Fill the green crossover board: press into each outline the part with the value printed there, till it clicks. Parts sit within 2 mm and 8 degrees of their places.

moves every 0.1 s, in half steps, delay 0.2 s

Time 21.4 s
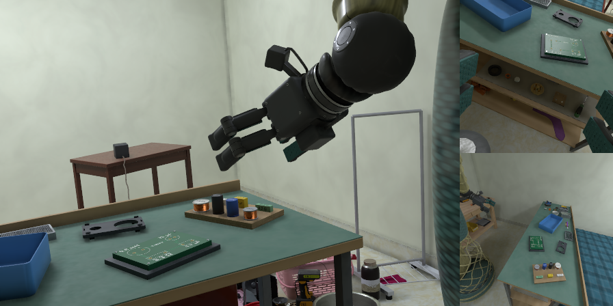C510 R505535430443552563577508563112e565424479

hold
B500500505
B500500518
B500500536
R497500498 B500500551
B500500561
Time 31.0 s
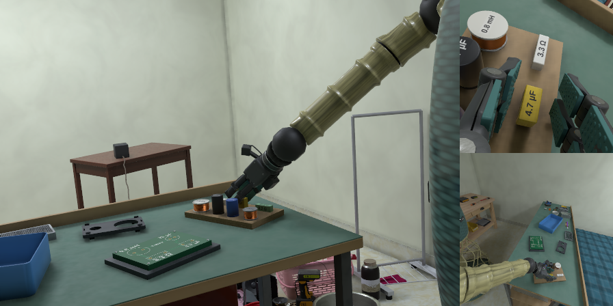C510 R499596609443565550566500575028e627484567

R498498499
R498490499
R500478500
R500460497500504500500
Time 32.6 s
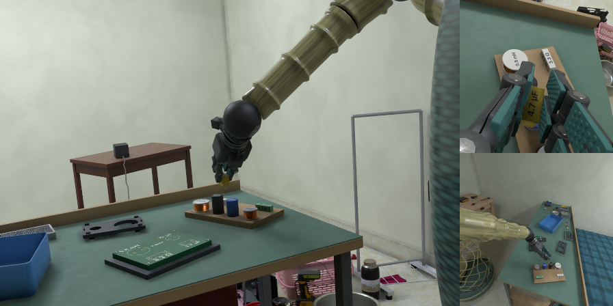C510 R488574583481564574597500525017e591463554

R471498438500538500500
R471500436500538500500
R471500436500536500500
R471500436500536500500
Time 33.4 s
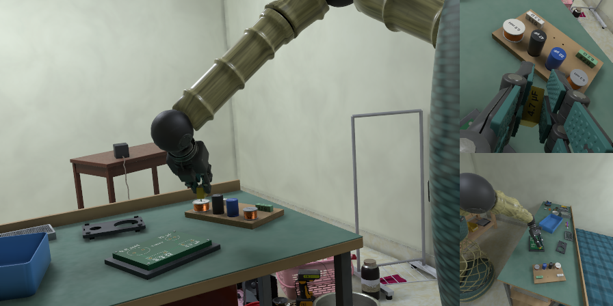C510 R476574556522564574596500472017e555467540

R469512429500536500500
R467526430500536500500e427536455
R469538434500536500500e422528441
R477550450500532500500e429524441
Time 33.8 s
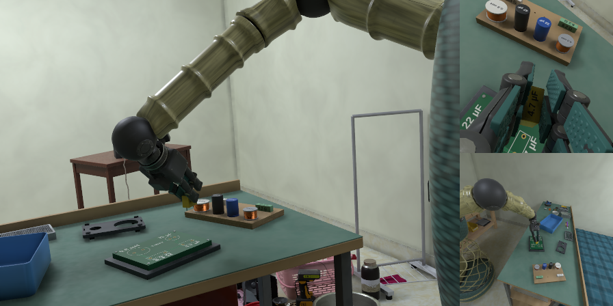C510 R469576541541564565585500447017e540473531

R486552469500524500500e444518448
R497536488500514500500e468510469
R500512497e491500488
R502500501499500502500
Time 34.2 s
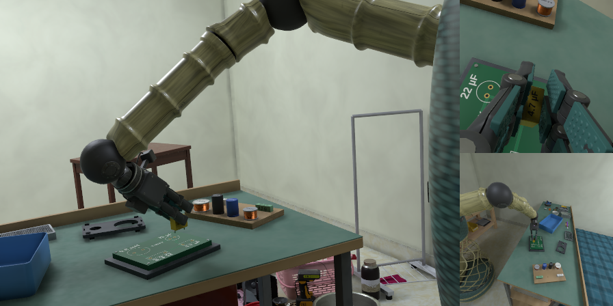C510 R465587532554563555572499430017e528477521

hold
R500500503
R509508512
R518516523
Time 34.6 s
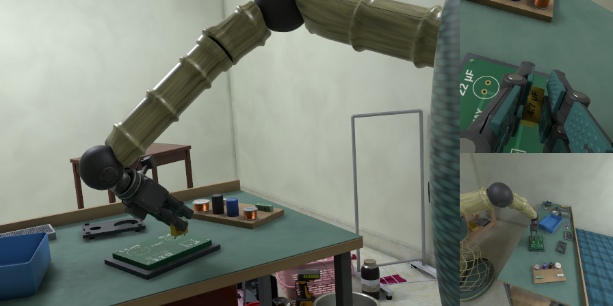C510 R465587532554564555571499430017e528477521

R518520523
R512518517
R505512506
R502508501
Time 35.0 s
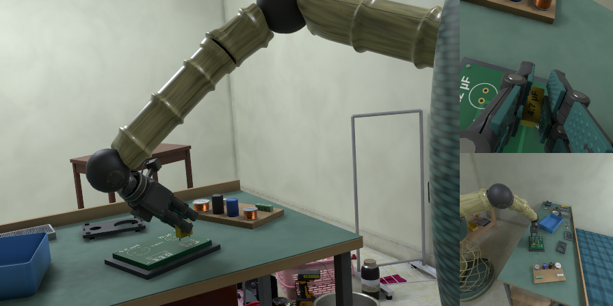C510 R468590536554564554571499430017e529479523

R501508498
R501510498
hold
R500506500
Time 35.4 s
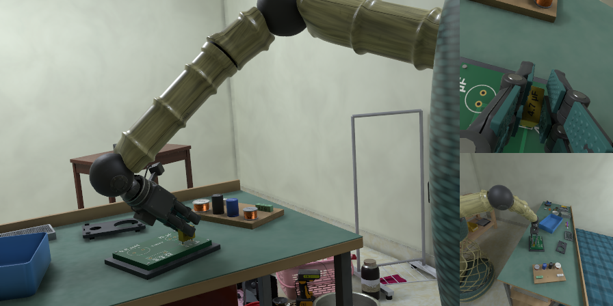C510 R468592536554564555571500430017e529480524

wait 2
R500510500
R500512500
R500516500
R500520500
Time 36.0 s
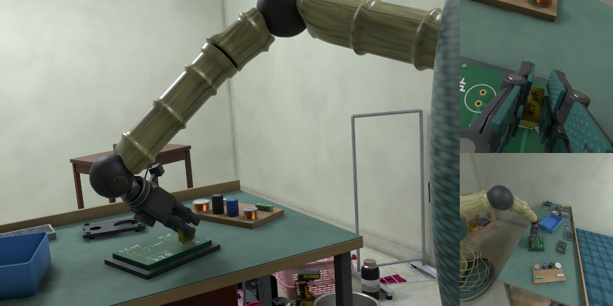C510 R468592536555563555571500430017e529480523

R500522500499500502500
R500524500
R500526500
R500530500
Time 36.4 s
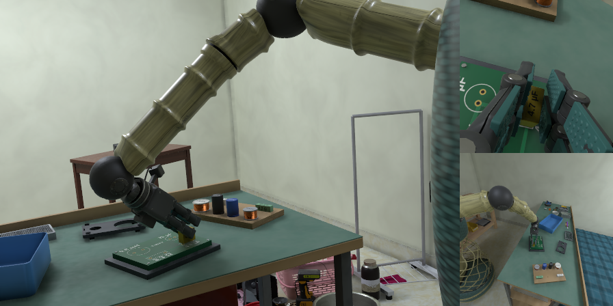C510 R468593536554563555571500430017e528480523

hold
hold
R500514500
R500504500
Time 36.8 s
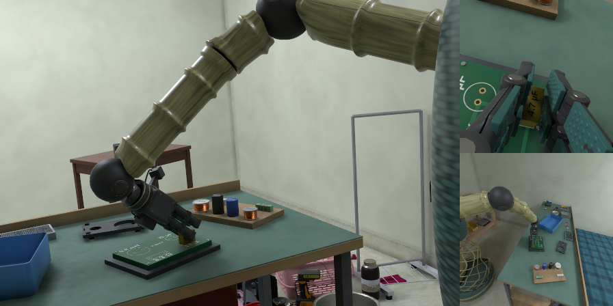C510 R468594536554563555571500430017e528481523

R500502500
hold
hold
R500498497
R500496497
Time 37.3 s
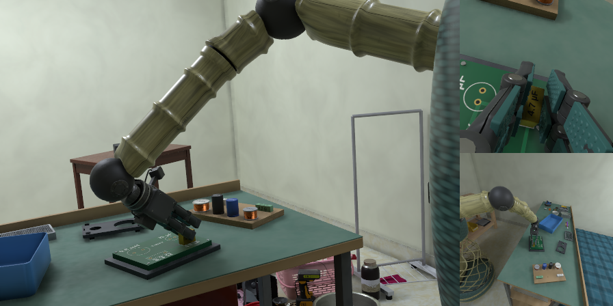C510 R468594536555563555571500430017e528481523

hold
hold
R501498498500500500500
hold
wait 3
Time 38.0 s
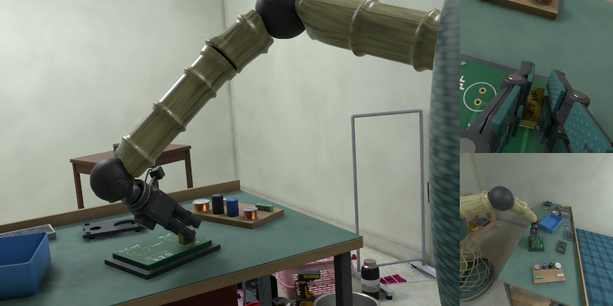C510 R468594536554563555571500430017e529480523

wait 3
R501498498500500500533
hold
hold
R500500500
hold
hold
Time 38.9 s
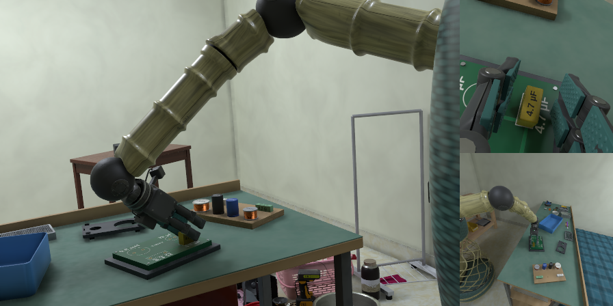C510 R469594536554563555571500430050e529480523

R500496500
R498482499
R499462502499498502500
R502440511499486502500
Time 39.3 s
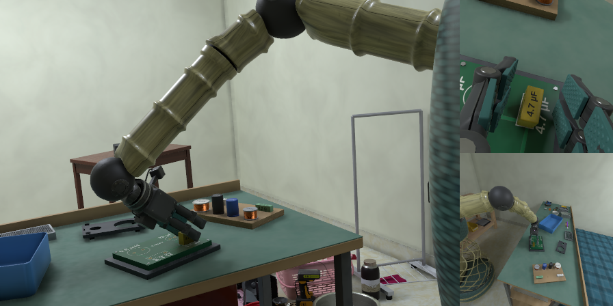C510 R469593537554563555571500430050e529479523

R507430528500474500500
R511440548500466500500
R512456567500464500500
R513474575501464498500
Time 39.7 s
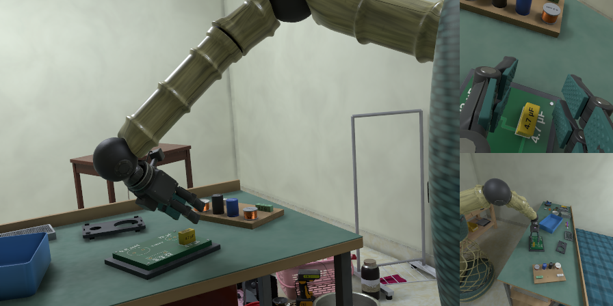C510 R469581541546564561580500440050e537468525

R513486575501462498500
R514494571500462500500
R513496570500462500500
R513498570500462500500
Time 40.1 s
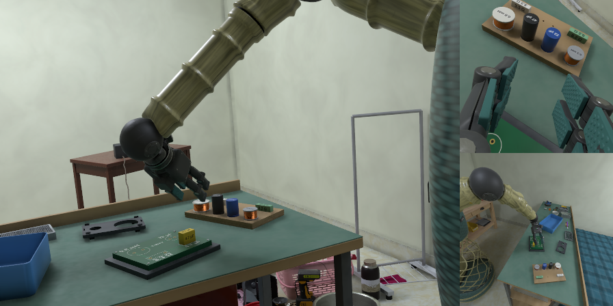C510 R472576557528564572593500464050e549461532

R511500568500462500500
R513500565500462500500
R513498565502462501500
R512498567502460501500
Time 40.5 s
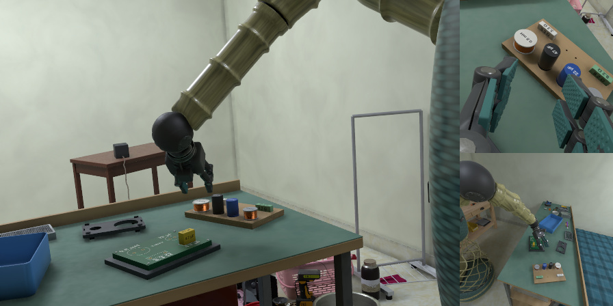C510 R474576572507564576600499491050e562458539

R511500566500460500500
R512500567500462500500
R512500567500462500500
R514500568500462500500
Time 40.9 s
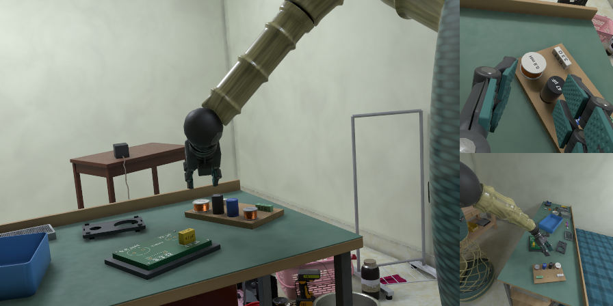C510 R477576586485564575598499520050e577458547

R514498568499462502500
R516500572499462502500
R515502576500462500500
R515508579500462500500
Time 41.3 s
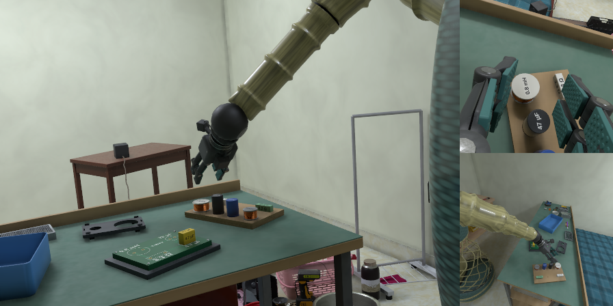C510 R479576601464564568588500547050e593461554

R514516578500462500500
R513530565500466500500
R511536548502474501500
R507524528500486503500
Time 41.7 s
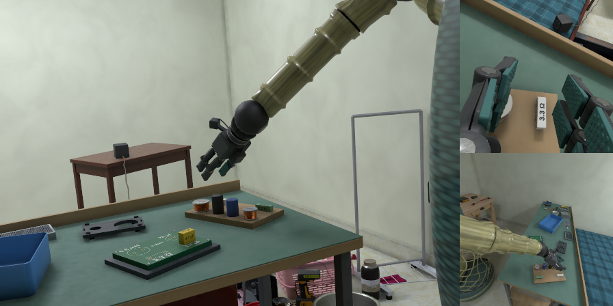C510 R482579617447565555572499569050e604467559

hold
R498496499500500500500
hold
hold
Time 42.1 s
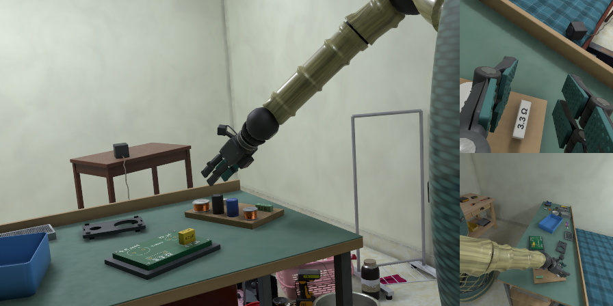C510 R484583622442564550565500576050e607471561

R500526500500500500491
R501550498
R500556497
R498548499
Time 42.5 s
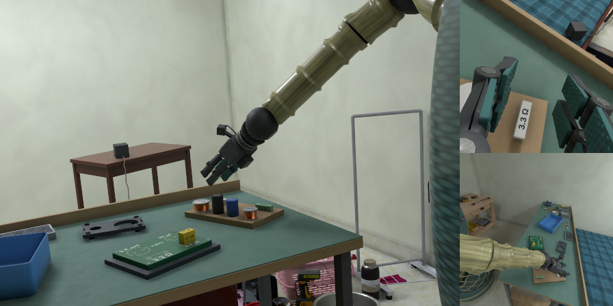C510 R484586622442564550565500576043e606475563

R500532497e496528509
R500520497
R500506497
hold
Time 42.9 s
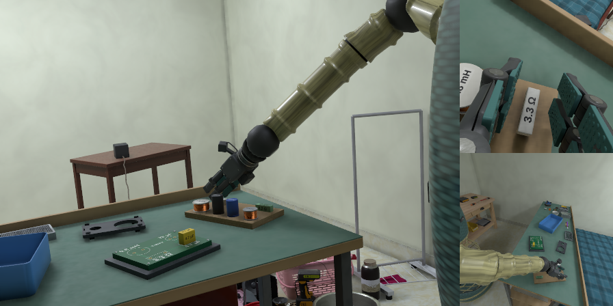C510 R483595622442564550565500576041e606482565

hold
R500500500500500500460
hold
hold
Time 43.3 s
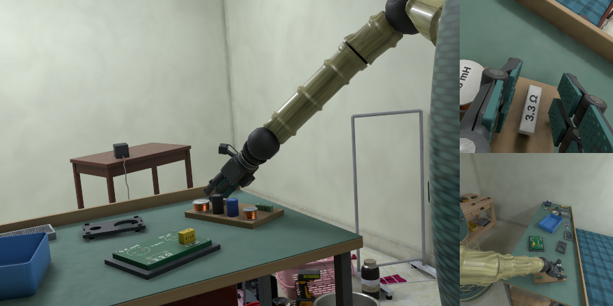C510 R484596622442564550565500576041e606482565

R500498497
hold
hold
R500494500
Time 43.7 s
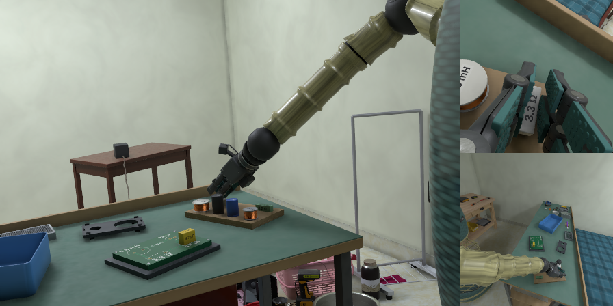C510 R483596622442564550565500576014e606482565

R500484500
R500468497500504500500
R498450496500508500500
R495432484500516500500
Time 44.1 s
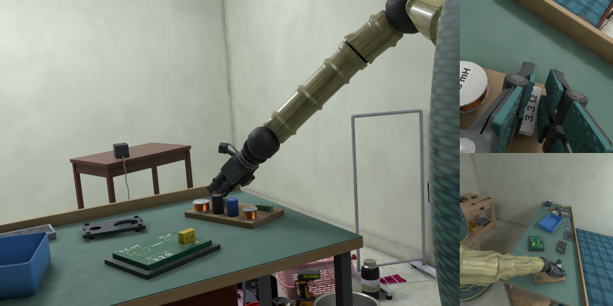C510 R484594622442564550565500576014e606480565

R491420463500526500500
R482424441500534500500
R476446422501538498500e439438459
R471472413501538498500e423454459
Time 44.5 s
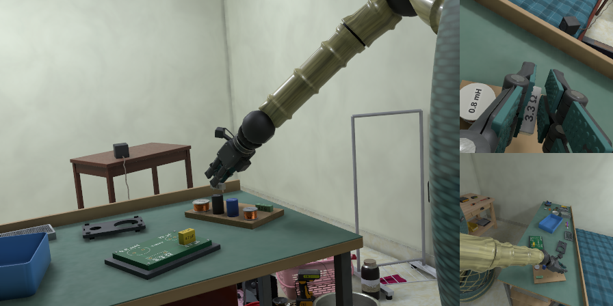C510 R482580617449564558576501566014e602467559

R470488410500538500500e416468462
R472496411498538499500
R475500414500538500500
R475500414500538500500
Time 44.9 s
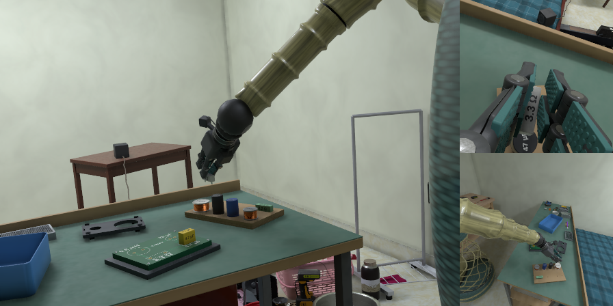C510 R477574599467564570590500543014e586459551

R473500417500538500500
R474500418500540500500
R474502418500538500500
R474502418500538500500
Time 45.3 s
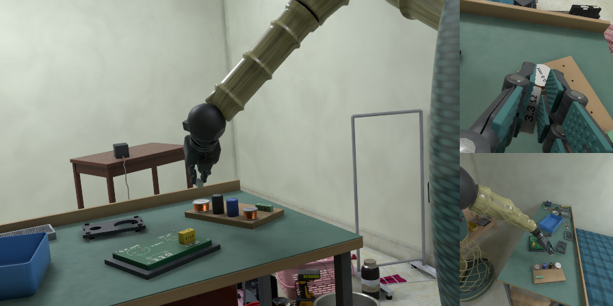C510 R472574582487564576599501516014e568458542

R477502418498538499500
R475500416498538499500
R475500416500538500500
R475500416501538498500
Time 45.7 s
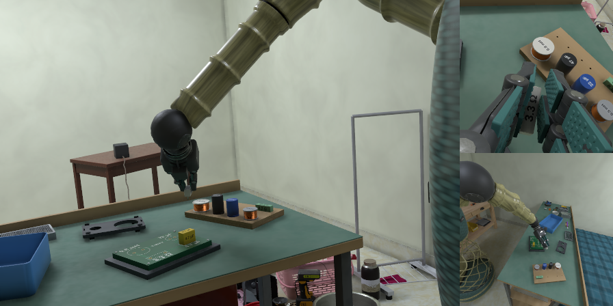C510 R467574564509564576599500488014e552460533

R474500415500538500500
R473502412500538500500
R473502410500536500500
R472510404500536500500
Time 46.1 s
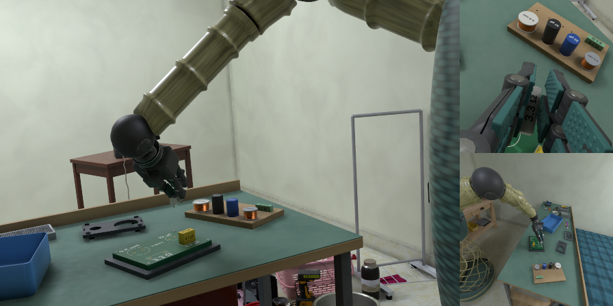C510 R462574546530564571592500461014e537465524

R471518403500536500500
R474532415500534500500
R482544441500526500500e447534450
R491540468500518500500e461516453
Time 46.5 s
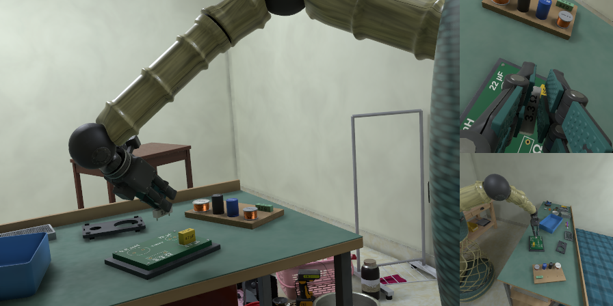C510 R456577526548564561579500438014e524474514

R497520488
hold
hold
hold
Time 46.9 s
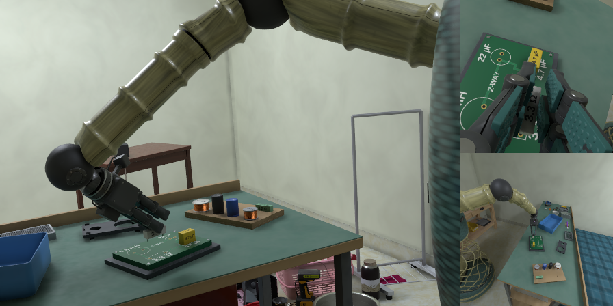C510 R454583520554563555571500430014e519476507

hold
R500518497
R501536498
R503540500
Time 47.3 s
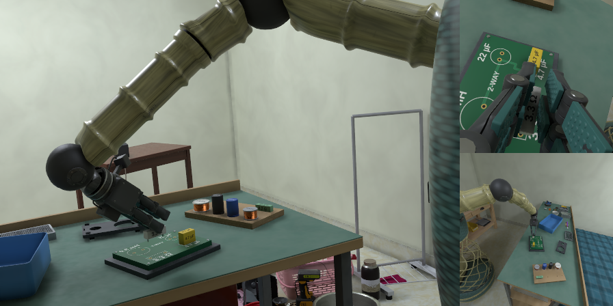C510 R454584520554563555571500430014e518477508

R501528498
R501518498
R500510500
R500508500
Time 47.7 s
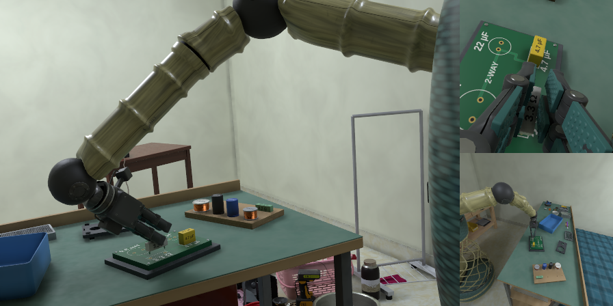C510 R454591519554563555571500430014e517481508

R500508500498502499500
hold
R501504498
R501504498500500500500
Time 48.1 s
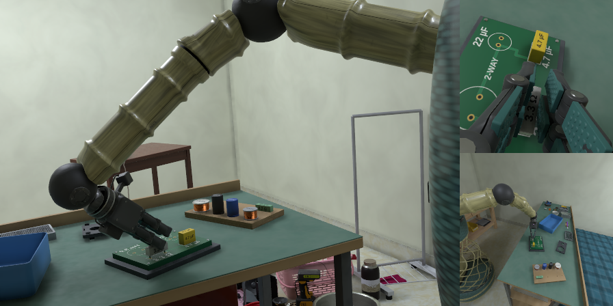C510 R454593520555563555571499429014e516482508

hold
hold
R501508498
R501510498
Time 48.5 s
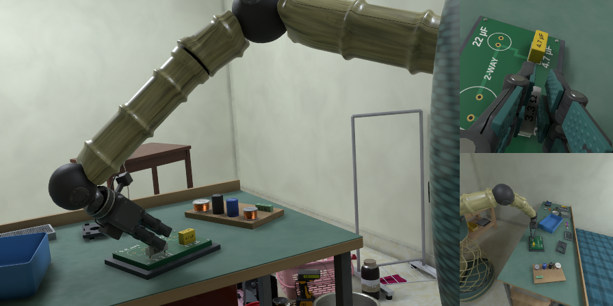C510 R454593520555563555571500430014e516482508

R501514498
R501516498
R501518498
R501520498
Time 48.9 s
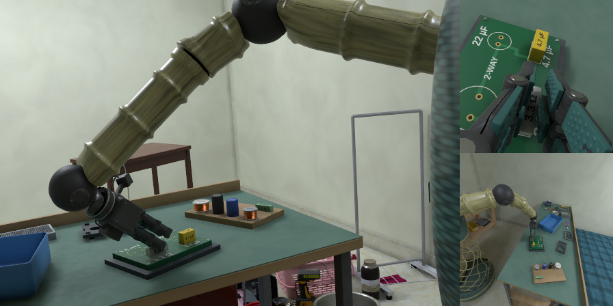C510 R454593520555563555571500430014e516483507

R501520498
R501518498
R501520498
hold
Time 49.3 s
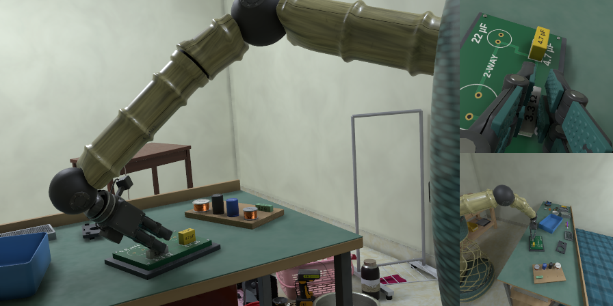C510 R454594520555563555571500430014e516484507

R501510498
R501500498
R501498498
hold
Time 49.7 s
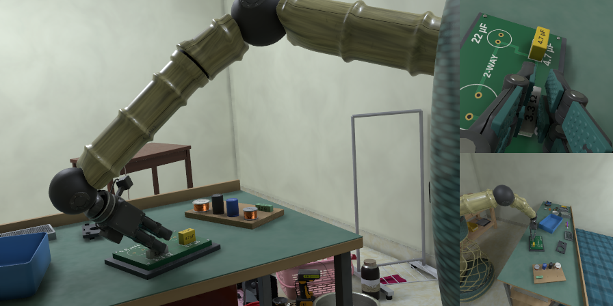C510 R454594520555563555571499430014e516483507

hold
hold
hold
R500496497
hold
hold
R501498498500500500500
hold
hold
hold
R500498500500500500500
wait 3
R501498498500500500540
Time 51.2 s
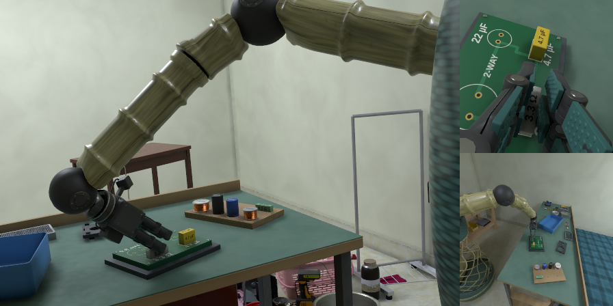C510 R454594520555563555571499430014e516483507

R501498498500500500540
R501500498500500500540
R500500500500500500540
R500500500500500500520
R500500500
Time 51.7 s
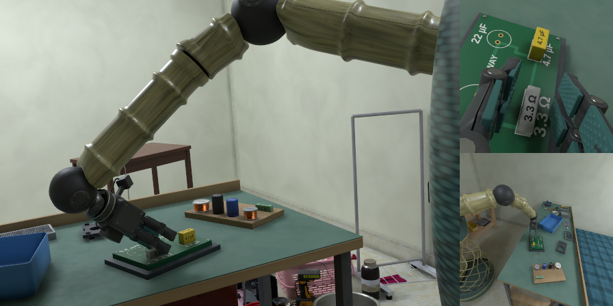C510 R454594519555563555571499430060e516483507

R501496498
R501482498
R500462500499498502500
R500440513499486502500
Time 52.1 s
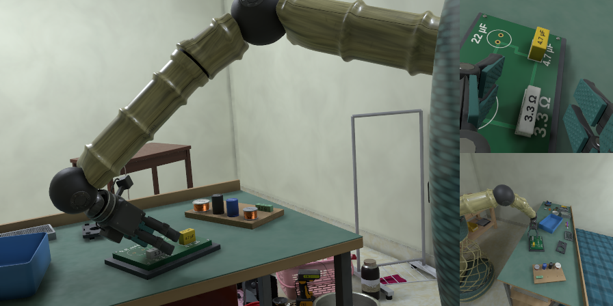C510 R454594519555563555571499430074e516482507

R506428529500474500500
R511438551500468500500
R513456570500464500500
R514474581500462500500
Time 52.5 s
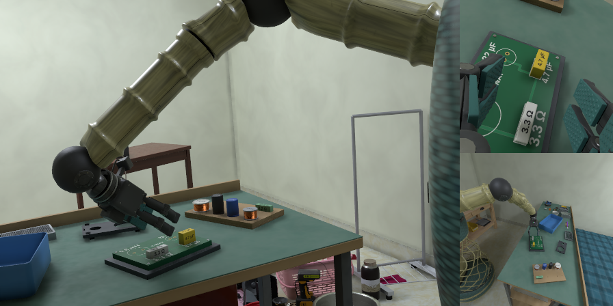C510 R455581524547564561580500440074e523469510

R515486579500462500500
R515492576500462500500
R513498572501462498500
R513500572500462500500
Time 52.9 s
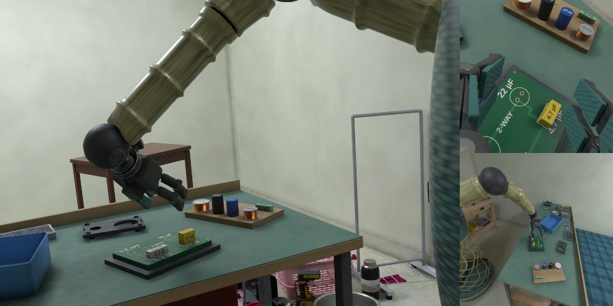C510 R458576541528564572593499464074e535461518

R514500571500462500500
R514496571502462501500
R514498568502462501500
R512500567500462500500
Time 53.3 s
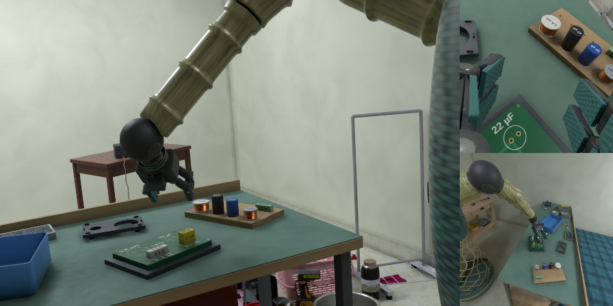C510 R461576556507564577600499492074e546457526

R514500568500462500500
R514500571500462500500
R514498571500462500500
R514498571500460500500
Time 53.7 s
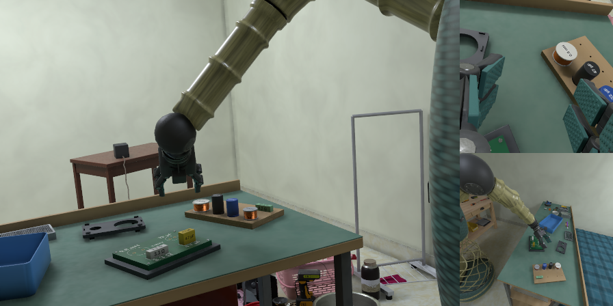C510 R464576571485564576598499520074e560455535

R516500572499460502500
R518502576499462502500
R515502579500462500500
R516508582500462500500
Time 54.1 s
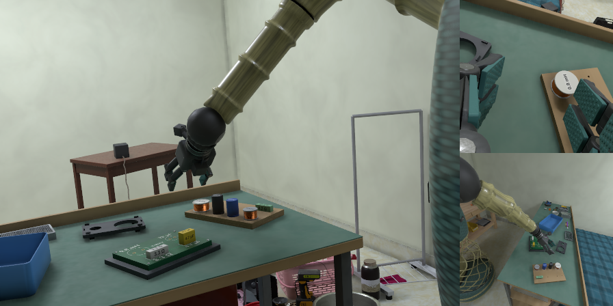C510 R467576587464564568588500547074e577456546

R516514582500464500500
R517528570500468500500
R510534553499474502500
R504524528499486502500
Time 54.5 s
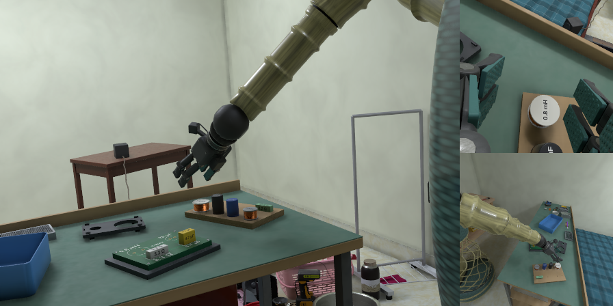C510 R470579604448565555572499569074e590463554

R501508508502496501500
hold
hold
R500524500500500500500
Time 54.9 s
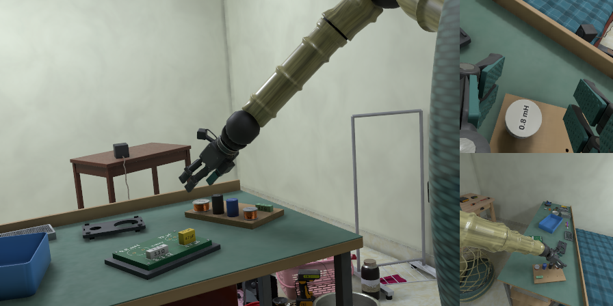C510 R471583609442564550565500576074e593468557

R500550500
R501558498e495544516
R500546497
R500530497
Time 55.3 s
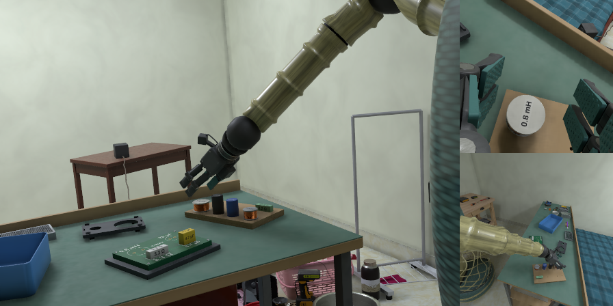C510 R471590609442564550566500576074e593474560

R501518498
R501508498
hold
hold
